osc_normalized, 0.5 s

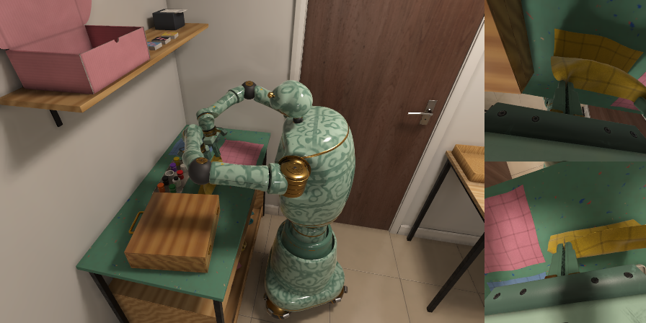R 501 -100 921, -22 -1 -98, -1 100 -1, 3. L 499 55 921, -23 -1 -97, 2 -100 1, 3. Base. Camera 62 998 1750, 22 -77 -60, -97 -25 -2

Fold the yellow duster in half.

[-0.254, 0.004, 0.280, 0.003, -0.051, -0.001, 0.92, -0.264, 0.004, 0.285, 0.005, -0.055, -0.001, 1.00, 0.000, 0.000, 0.000]
